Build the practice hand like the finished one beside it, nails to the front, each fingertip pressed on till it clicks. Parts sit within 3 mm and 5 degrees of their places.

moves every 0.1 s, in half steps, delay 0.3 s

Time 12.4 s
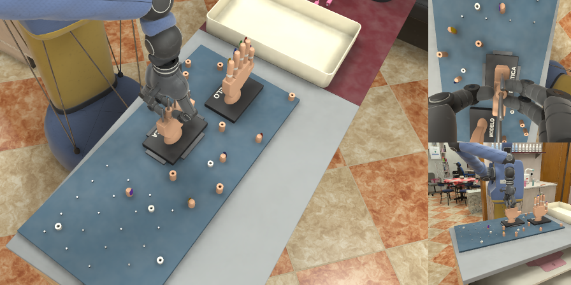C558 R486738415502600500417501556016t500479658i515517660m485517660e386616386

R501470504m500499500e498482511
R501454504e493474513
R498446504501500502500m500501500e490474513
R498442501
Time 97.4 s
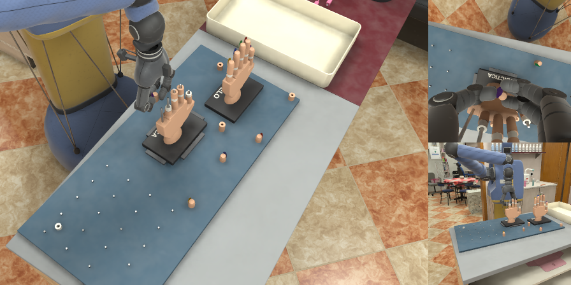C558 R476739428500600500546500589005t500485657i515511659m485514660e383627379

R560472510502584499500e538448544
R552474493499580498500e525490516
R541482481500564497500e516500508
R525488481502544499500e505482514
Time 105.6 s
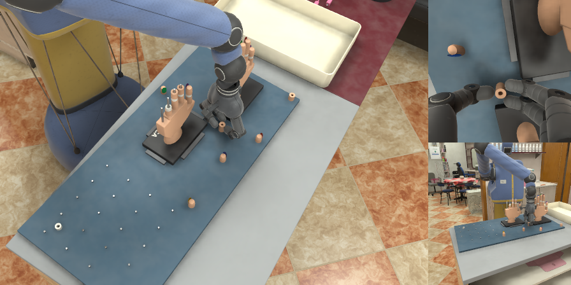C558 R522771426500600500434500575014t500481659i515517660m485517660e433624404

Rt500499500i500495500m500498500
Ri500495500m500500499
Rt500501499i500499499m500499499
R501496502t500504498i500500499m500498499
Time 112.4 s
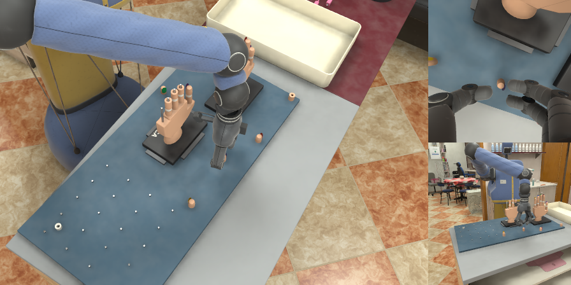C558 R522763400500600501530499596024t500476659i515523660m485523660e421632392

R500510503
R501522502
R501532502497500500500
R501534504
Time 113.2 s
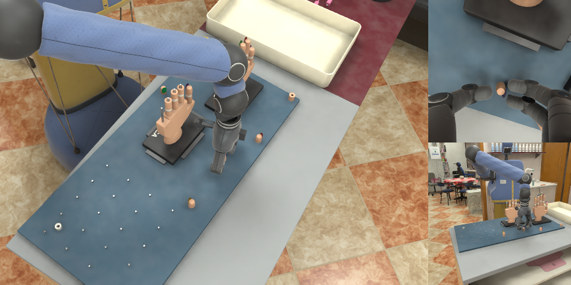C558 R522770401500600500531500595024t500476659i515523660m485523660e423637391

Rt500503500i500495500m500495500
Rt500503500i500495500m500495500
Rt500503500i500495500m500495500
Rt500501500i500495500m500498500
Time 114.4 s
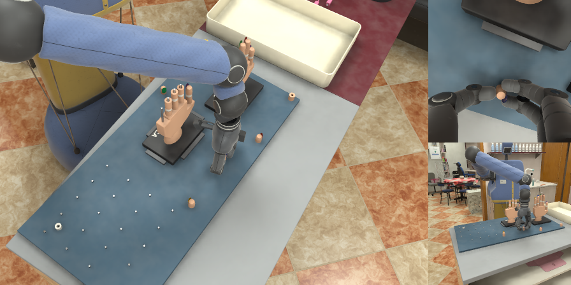C558 R522770400500600500530500595007t500483658i515512660m485514660e423639390

R470404513501450502500e465428519
R465404514498444501500t500508496i500494497m500492496
R464406515498442501500t500509496m500491496
R462406516501440502500
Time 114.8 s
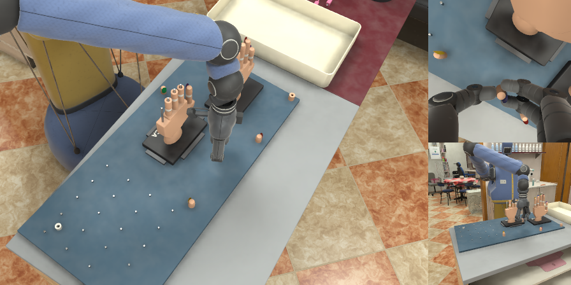C558 R518753402500600500506500600005t500484658i515511659m485513660e417626393

R458408517501438502500i500494497e455430530
R451412522500432503500m500490495e451426535
R447418526500428503500e445432534
R439434529500426503500e441442528
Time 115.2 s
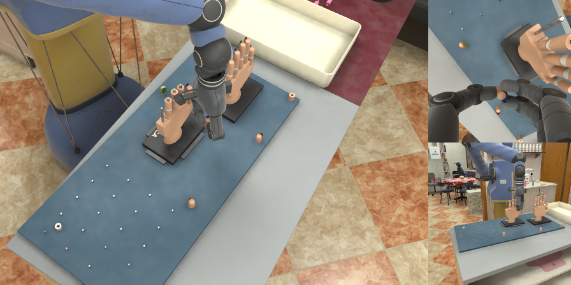C558 R508731405501600500457500590004t500485658i515511659m485513660e404605400

R433450531500424503500e438450525
R436468531501428502500e443460518
R445482530501436502500
R458490524501454502500
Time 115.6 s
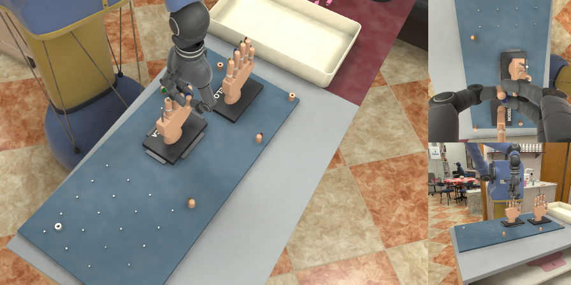C558 R497717410501600499419501559004t500485658i515510659m485513660e393593405

R472494516501472502500
R489496508501486502500
hold
R501498504
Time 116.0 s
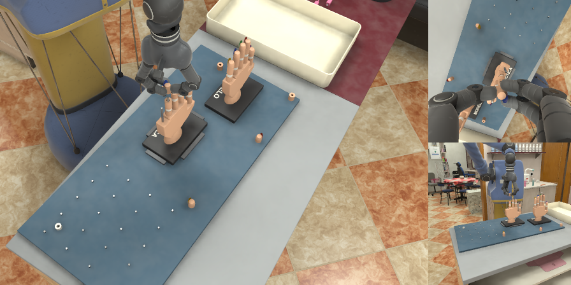C558 R485714415501600500402501521004t500485658i515510659m485513660e382586408

hold
hold
R502506503500494503500
R507516502501490504500
R508524501504488505500
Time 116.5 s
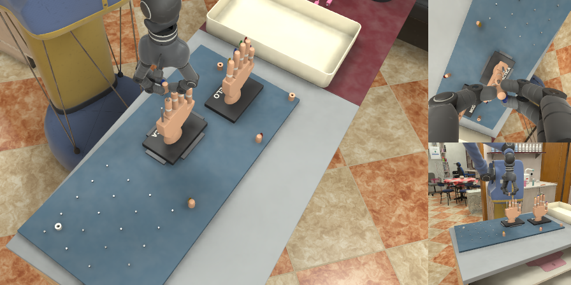C558 R484714415500600501401500517004t500485658i515510659m485513660e381586408

R507524502505488504500
R504518502
R500512503500498500500
R500510503
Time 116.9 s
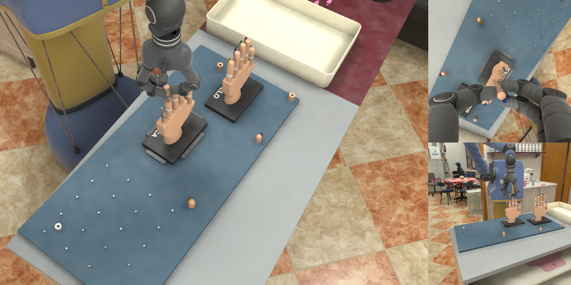C558 R485717415497600502401497511004t500485658i515510659m485513660e385587408

R500508503
R500504503
R501502504
hold
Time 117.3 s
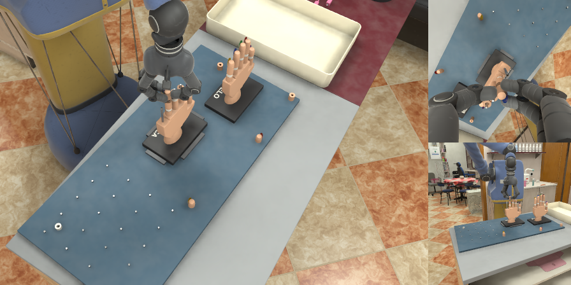C558 R486721415497600503400496508004t500485658i515510659m485513660e386589406

hold
R501504504
R501510504e503518485
R501512504e502528476
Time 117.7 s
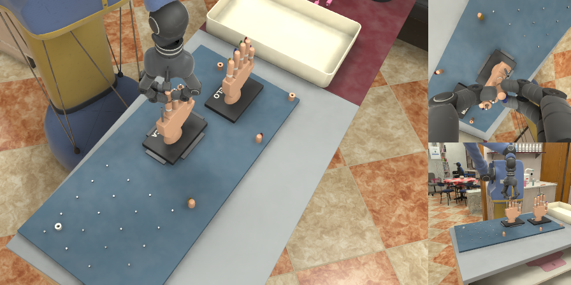C558 R486721415497600503400496508004t500485658i515510659m485513660e387589406

R501514504e502530473
R501516504e505524481
R501518504
R501516504
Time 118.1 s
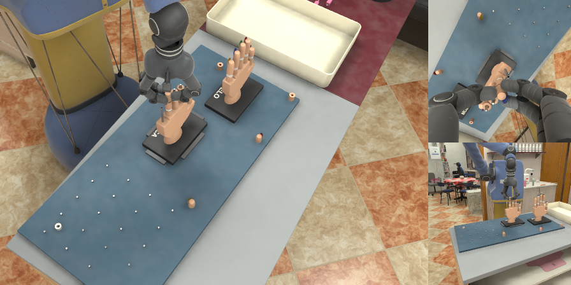C558 R486723415497600503400496508004t500485658i515510659m485513660e387592404

R501520504
hold
hold
hold
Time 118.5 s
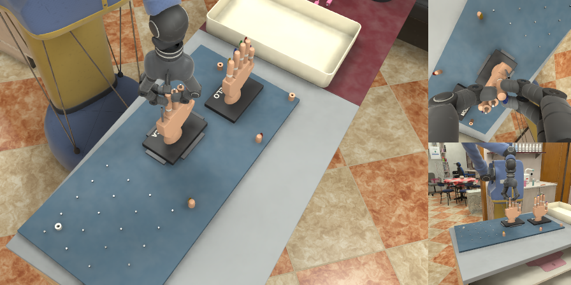C558 R486724415497600503400497508003t500485657i515510658m485513659e387594402

R498510504t500506498i500495499m500493498
R498504504t500504499i500497500m500495499
R498498504t500502500i500499500m500498500
R499492506t500499500i500501500m500500499
R501492504t500498499i500502499m500501499
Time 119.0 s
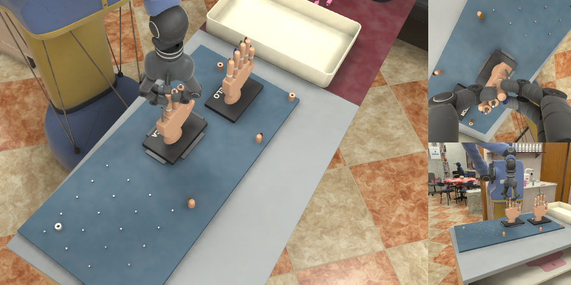C558 R486724415497600503400497507003t500485656i515510658m485513659e387594402

R501492504t500497499i500503499m500503499
Rt500496500i500504499m500504499
Rt500494501i500510500m500507500
R500496503i500511501
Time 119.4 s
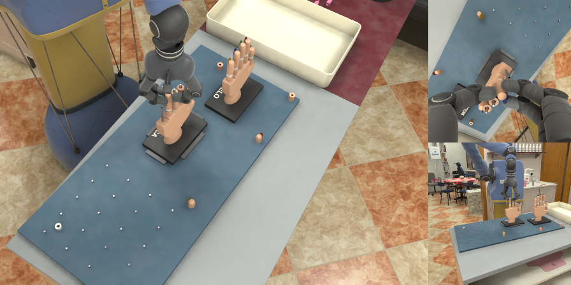C558 R486724415497600503400496507008t500483657i515512659m485515660e387594403

Rt500497502i500508502m500504501
R500496503t500500501i500501501m500500501
R501482504i500498501
R502464503
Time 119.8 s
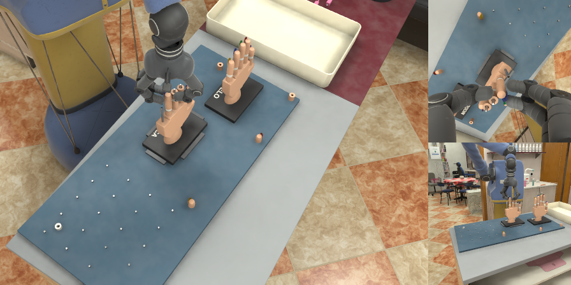C558 R486723415497600503400496508023t500477658i515523659m485522659e386593403

R508454504500498500500
R519454508500494500500
R547468515497490500500e541484527
R574488521497488500500e570494529
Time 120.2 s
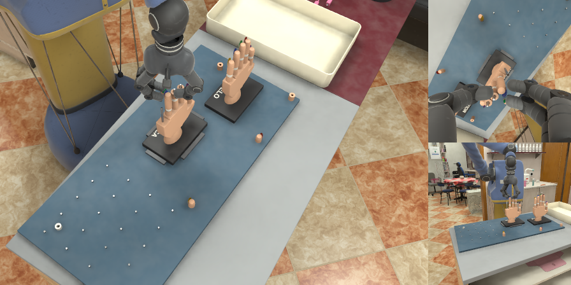C558 R486718415497600503400497507021t500478658i515522660m485521660e385592404

R589512528500486500500e587510522
R592530528500486500500
R587540529499488498500
R584544531498488497500
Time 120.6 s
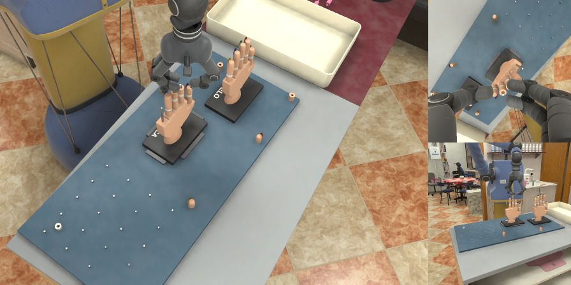C558 R498713418497600502400497500021t500478658i515521660m485521660e393588410

R583546533498488497500
R583548533499490496500
R585550533499490496500e584542521
R584550531499492498500
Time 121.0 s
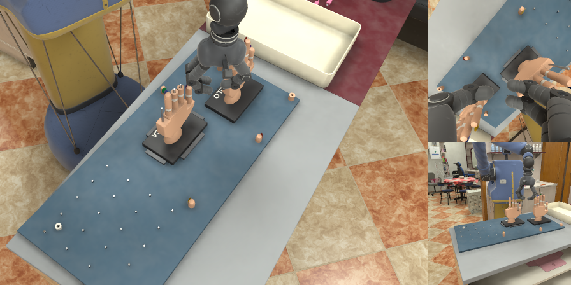C558 R519723425497600501401497489021t500478658i515521660m485521660e418596415

R582550535499492498500
R582550535
R578550536499502496500
R576550540499508496500
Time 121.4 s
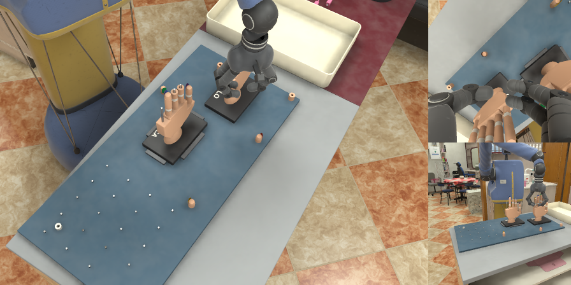C558 R536733431497600501401497483021t500478658i515521660m485521660e432602420

R574550547498516497500
R572550551498522497500
R573550553498524497500
R570548552498524497500e568562543
